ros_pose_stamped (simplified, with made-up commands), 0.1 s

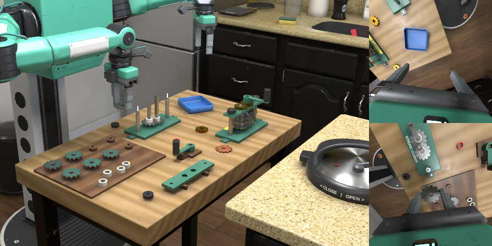R 454 -126 122, 1 0 -100, 99 -16 1, 49. L 436 329 203, 1 -1 -100, -82 58 -1, 110. Base. Camera 1488 -1197 699, -55 74 -40, 80 60 1
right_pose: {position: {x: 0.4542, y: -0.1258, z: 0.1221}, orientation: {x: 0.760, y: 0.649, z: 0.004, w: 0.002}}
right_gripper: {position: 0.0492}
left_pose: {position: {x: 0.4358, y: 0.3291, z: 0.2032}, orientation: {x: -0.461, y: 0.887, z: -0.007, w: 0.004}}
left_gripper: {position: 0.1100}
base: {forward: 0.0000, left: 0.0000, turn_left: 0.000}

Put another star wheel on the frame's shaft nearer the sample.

right_pose: {position: {x: 0.4585, y: -0.0715, z: 0.1403}, orientation: {x: 0.774, y: 0.633, z: 0.007, w: 0.001}}
right_gripper: {position: 0.0414}
left_pose: {position: {x: 0.4358, y: 0.3294, z: 0.2030}, orientation: {x: -0.461, y: 0.887, z: -0.007, w: 0.004}}
base: {forward: 0.0000, left: -0.0001, turn_left: 0.000}
